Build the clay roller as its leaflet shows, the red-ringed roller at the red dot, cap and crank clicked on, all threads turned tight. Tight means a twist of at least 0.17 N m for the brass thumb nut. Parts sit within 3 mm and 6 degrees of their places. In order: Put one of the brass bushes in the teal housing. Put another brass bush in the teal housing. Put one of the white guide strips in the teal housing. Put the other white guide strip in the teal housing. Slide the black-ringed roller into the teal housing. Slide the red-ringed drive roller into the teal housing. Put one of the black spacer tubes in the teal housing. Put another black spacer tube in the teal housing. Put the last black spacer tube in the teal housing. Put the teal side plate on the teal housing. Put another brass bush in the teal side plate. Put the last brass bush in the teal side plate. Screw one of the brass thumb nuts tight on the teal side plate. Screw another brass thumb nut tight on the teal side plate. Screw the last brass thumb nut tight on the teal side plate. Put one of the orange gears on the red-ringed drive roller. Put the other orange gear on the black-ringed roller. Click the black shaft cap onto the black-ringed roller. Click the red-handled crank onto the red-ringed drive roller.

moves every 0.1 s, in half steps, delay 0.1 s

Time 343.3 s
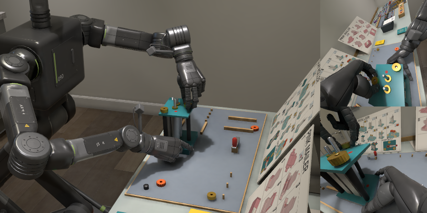C526 R502694571523564573595500470067t515492624i516601625m506545563r490543556l478542551e409647494 L514659581500600501476499597018t516469624i523435625m506437625r491460560l480461555e494639674

L500498500500624500500
L500498500499624502500r500499498l500499498
L498496499497606501500
L498496499497564501500t498492498i500506499m500504499
Lt498490497r499499499l500499499
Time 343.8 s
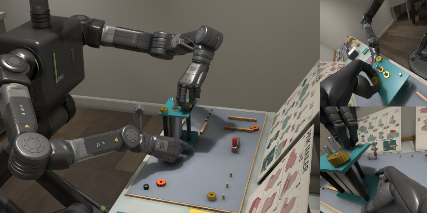C526 R503694570523564573595500470067t516492624i516601625m506545563r490543556l478542551e409647494 L515659581499600500564500577018t516469624i523436625m506437625r491459557l479460552e495635660

Lt499489496
Lt499493498i499504499m500503499r499499499l500499499
Lt500494499i499503499m500503499
L499496502500494500500t500498500i500501500m500501500
L499498502500484500500t500499500i500499500m500499500l500501500
L499498504501450498500t500501500r500500501
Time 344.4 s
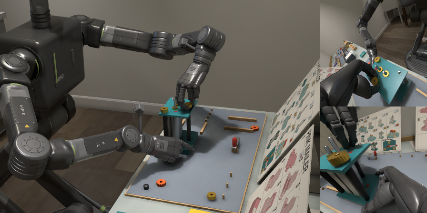C526 R503694570523564573595500470067t516492624i515601625m506545563r490543556l478542551e409647494 L515658580499600500567500574019t515470624i524436625m506436625r490458556l478458551e495634657

L499498504501412498500t500501500i500498500m500498500
L498498506500386500500t500502500i500497500m500497500
L498498506498378499500t500502500
L497498503498380499500i500498500
L497498501498380499500
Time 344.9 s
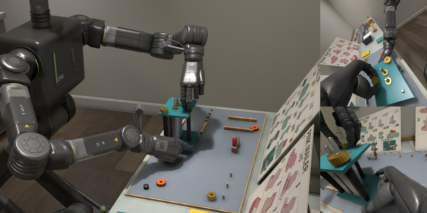C526 R503694570523564573595500470067t515492624i515602625m506545563r490543556l478542551e409647494 L515658581500600501506499600025t514472624i524432626m506433626r490458557l478459551e495639671

L497498501497378501500
L497498501497376501500t501498500i500503500m500502500r500501509l501502508
L496498499500374500500t501494500i500506500m500505500e503486442
L498498499500378500500m500505500
L497498501501414498500t500499500i499502500m500501500
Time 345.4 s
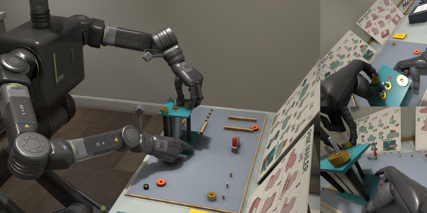C526 R503694570523564573595500470067t516492624i515602625m506545563r490543556l478542551e409647494 L514658581499600500421500561022t515471624i524434626m506434626r490460564l479461557e495639670

L499498504500468500500t501496498i499503498m500502498r500500499l500499500
L499498504502534501500t502490497i499505498m500504498r500500497l501499498
L501498504502584501500t502488496i499506498m500506497
L501498504500614500500t501489497m500505498r500500497l501499497
L501498503500624500500i499507498r500500497
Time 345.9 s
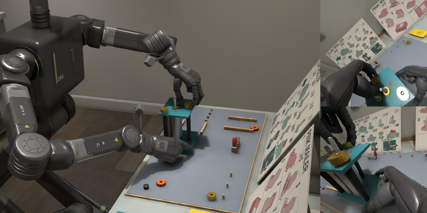C526 R503694570523564573595500470067t515492624i516602625m506545563r490543556l478542551e409647494 L514659581500600501413499549018t516469624i524435625m506436625r490459564l479461558e495638667

L499498502497624501500t499490497l500500498
L500498500497622501500r500500497l500500498
L500498500497622501500
L500498500499624502500r500499497l500499498
L500498500499626502500
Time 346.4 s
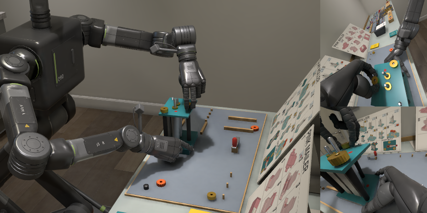C526 R502694571523564573595500470067t515492624i516601625m506545563r490543556l478542551e409647494 L515659581500600501492499600017t516468624i524435625m506437625r490460560l479460554e495638674

L498496499498624499500r500499497l500499498
L498496499498592499500
L498496499498550499500t499492498i499505499m500503499r500499498l500499498
L497496501
Lt499492498r500498499
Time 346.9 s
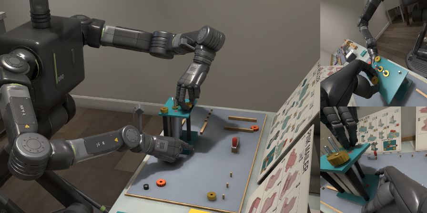C526 R503694571523564573595500470067t516492624i516601625m506545563r490543556l478542551e409647494 L515659581500600500567500574017t515469624i524436625m506437625r490458556l478459552e495633658

Lm500502499
L499496502500498500500t500495499i500503500m500502500r500499500
L499496502500492500500t500499500i500501500m500501500r500501500
L499496502500486500500t500501500i500499500m500499500
L499498504500484500500t500501500i500498500r500501500
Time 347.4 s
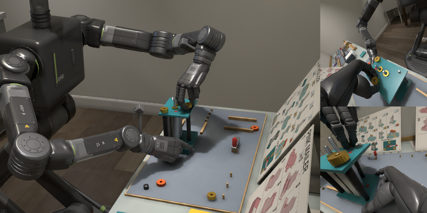C526 R502694570523564573595500470067t515492624i516601625m506545563r490543556l478542551e409647494 L515658581500600500567500574018t515470624i524435626m506436625r490457556l478458551e495633658

L499498504500472500500t500502500i500497500m500498500
L499500504500440500500m500497500e504516556
L499500504500404500500
L498498506500384500500t501502500r500501502l500501501
L497498503498380499500
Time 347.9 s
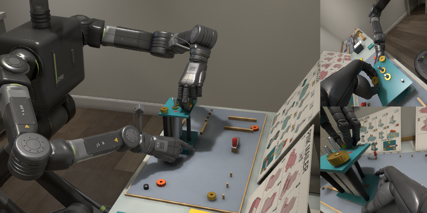C526 R502694570523564573595500470067t516492624i516601625m506545563r490543556l478542551e409647493 L515658581500600501543499590024t514472624i524432626m506433625r490458556l478458551e495636667

L497498501498378499500r500502502l500501501
L496498501498378499500t500501500r500500502l500500501
L497498501500380500500r500500502l501500501
L498498499500378500500l501500501
L498498499500378500500l500500502
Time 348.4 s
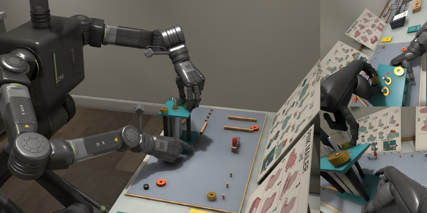C526 R503694570523564573595500470067t515492624i515602625m506545563r490543556l478542551e409647494 L514658581500600500442499581027t515474624i524432626m506432625r490459559l478459552e495637675

L498498499498392499500
L497498501501430498500r500500501
L499496502501470498500r500500502l500500502
hold
Lt500496500i500505500m501504500r500501506l501502505
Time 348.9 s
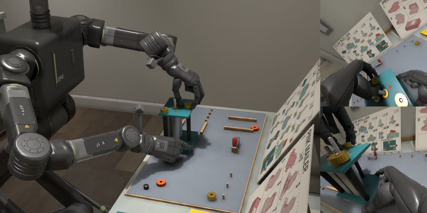C526 R503694570523564573595500470067t515492624i515602625m506545563r490543556l478542551e409647494 L514658581500600500403500525027t515474624i524432626m506432625r490459560l478459555e495636662

Lt500495500i500506500m501505500
Li500506500
Lt500496500i499501499m500504500
Lt501493498i499506498m500503499r500500499
Lt502481494i498512496m499508496r500500497l500499498
Lt503475490i498516495m499511494l501500497
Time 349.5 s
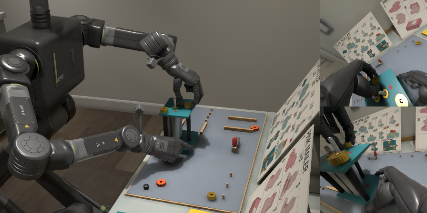C526 R503694570523564573595500470067t515492624i515602625m506545563r490543556l478542551e409647494 L514658581500600500403500525019t515470625i524435626m507437626r491460566l479461559e495635662

Lt502480493i498513496m499509496r500500497l501499497
Lt503480493i498514496r500500497l501499498
Ll500500498
Lr500500497l500500498
hold
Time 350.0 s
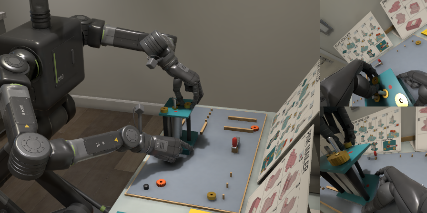C526 R502694570523564573595500470067t515492624i515602625m506545563r490543556l478542551e409647493 L514658581500600500403500525016t515468624i525436626m506438624r491460562l479460556e495635662

Li497513496r499500497l500499498
hold
hold
Lr500499498l500499498
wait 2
L499498502499526502500r500498499
L499498502499552502500
L499498502500570500500
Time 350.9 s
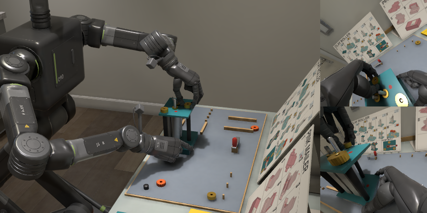C526 R502694570523564573595500470067t515492624i515601625m506545563r490543556l478542551e409647494 L514658581500600500404500528016t515469624i525436626m506438624r490459556l478458551e495636663

L499498502500568500500
L499498502500548500500e501498534
hold
hold
hold
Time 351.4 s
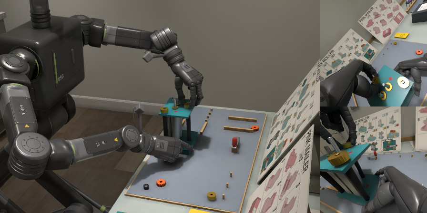C526 R502694570523564573595500470067t515492624i515601625m506545563r490543556l478542551e409647493 L514658581500600500425500566016t516469624i525436626m506439624r490458556l478458551e495636672

Lt501477491i497516494m500509496r500499500
Lt502474490i497517494m500510496
L497498501500510500500t502471488i497519493m500511495
L497498501500526500500
L497498501500540500500
L497498501500546500500t503474490i496517494m500510496l500500499
